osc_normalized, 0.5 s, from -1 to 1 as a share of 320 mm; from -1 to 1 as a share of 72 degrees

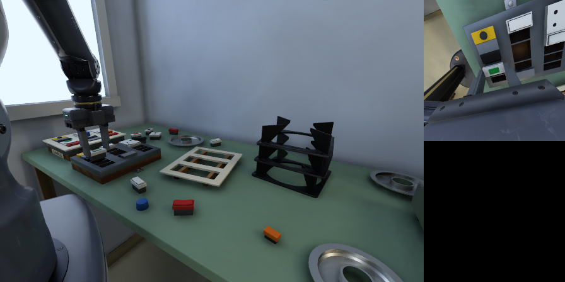R 207 389 877, 0 0 -100, 92 39 0, 44. Base. Camera 181 -241 1085, 53 79 -32, 83 -56 1

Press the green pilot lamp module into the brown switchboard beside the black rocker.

[0.000, -0.003, -0.079, 0.000, 0.000, 0.000, 0.42, 0.000, 0.000, 0.000]
